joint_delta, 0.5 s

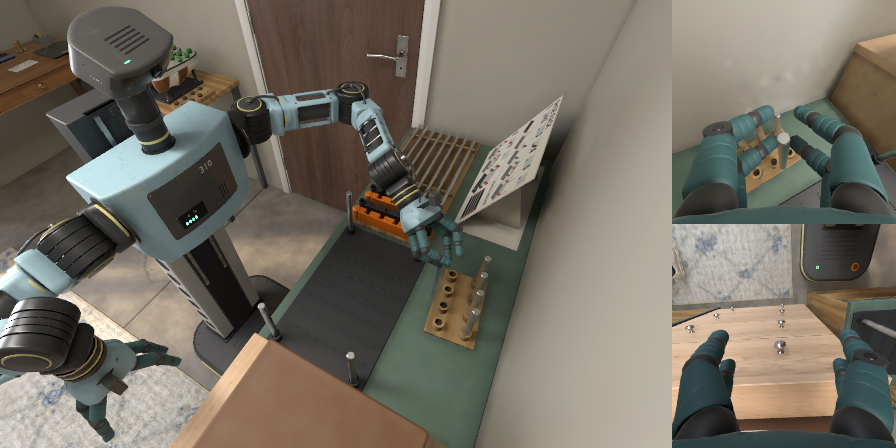R joints 135 96 -109 135 -74 111 133, 302 -342 254, 0 0 -100, 0 100 0, 112, tips 19 -66 131, 19 66 131, -19 66 131, -19 -66 131. L joints 81 59 -82 108 49 -41 134, 636 171 245, 81 -33 -49, -38 -93 0, 20, tips 19 18 131, 19 -18 131, -19 -13 129, -19 13 129. Torso joints 619. Base. Camera 707 -274 835, -41 52 -75, 83 55 -7

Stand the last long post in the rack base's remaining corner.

R500499500499499499500500t500500500i500500500m500500500r500500500 L442782503689525587470501t500500500i500500500m500516492r500484492 B500500500
